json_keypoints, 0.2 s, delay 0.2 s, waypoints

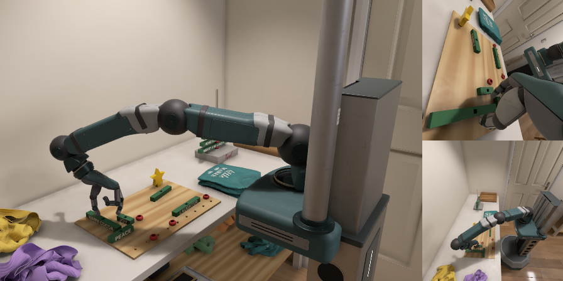R 548 277 804, -15 17 -97, -68 -73 -2, 29, tips 15 17 125, 15 77 125, 6 44 74. Base. Camera -283 837 1371, 57 -75 -33, -80 -61 0
{"arm": {"points": [566.5, 257.0, 921.1, 564.7, 295.0, 804.7, 531.3, 259.3, 803.9], "thumb": [15.0, 16.7, 124.5], "index": [15.3, 77.3, 125.0], "middle": [6.3, 43.6, 74.1]}, "base": [0.0, 0.0, 0.000]}

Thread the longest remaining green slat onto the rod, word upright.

{"arm": {"points": [568.3, 267.2, 919.3, 566.0, 303.4, 802.3, 532.3, 267.7, 802.3], "thumb": [15.1, 16.3, 124.6], "index": [15.2, 78.0, 125.3], "middle": [6.3, 43.7, 74.1]}, "base": [0.2, 0.0, -0.001]}
